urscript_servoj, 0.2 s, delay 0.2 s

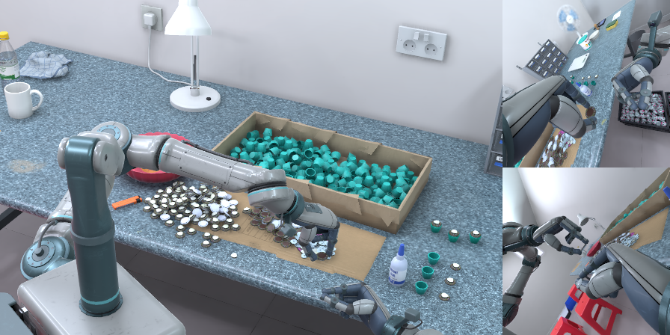R joints 56 37 117 65 10 -94 20, 525 -53 136, -74 66 9, 67 74 8, 0, tips 21 39 122, 21 54 121, 6 30 92, -9 26 81, -17 28 72. L joints 116 38 76 106 56 69 -144, 572 14 183, 10 -2 -99, -93 36 -10, 6, tips 15 -29 122, 15 -65 123, 6 -35 82, -8 -31 74, -18 -32 67. Torso joints 681. Camera -365 -839 1186, 55 64 -53, 77 -64 2
servoj([0.9722, 0.6538, 2.0507, 1.1430, 0.1794, -1.6492, 0.3451]) # right
rq_move(255) # right
set_thumb([0.021, 0.039, 0.122]) # right
set_index([0.021, 0.054, 0.121]) # right
set_middle([0.006, 0.030, 0.092]) # right
set_ring([-0.009, 0.026, 0.081]) # right
set_little([-0.017, 0.028, 0.072]) # right
servoj([2.0202, 0.6618, 1.3214, 1.8561, 0.9845, 1.2013, -2.5144]) # left
rq_move(238) # left
set_thumb([0.015, -0.029, 0.122]) # left
set_index([0.015, -0.065, 0.123]) # left
set_middle([0.006, -0.035, 0.082]) # left
set_ring([-0.008, -0.031, 0.074]) # left
set_little([-0.018, -0.032, 0.067]) # left
set_torso([0.681])

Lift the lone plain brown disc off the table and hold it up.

servoj([0.9720, 0.6529, 2.0505, 1.1411, 0.1798, -1.6502, 0.3450]) # right
set_index([0.021, 0.054, 0.120]) # right
set_middle([0.006, 0.030, 0.091]) # right
set_ring([-0.009, 0.026, 0.080]) # right
set_little([-0.016, 0.028, 0.072]) # right
servoj([1.9998, 0.6194, 1.4049, 1.8702, 1.1672, 1.1391, -2.7373]) # left
rq_move(247) # left
set_thumb([0.014, -0.031, 0.122]) # left
set_index([0.015, -0.063, 0.123]) # left
set_middle([0.006, -0.035, 0.083]) # left
set_ring([-0.009, -0.031, 0.073]) # left
set_little([-0.017, -0.032, 0.067]) # left
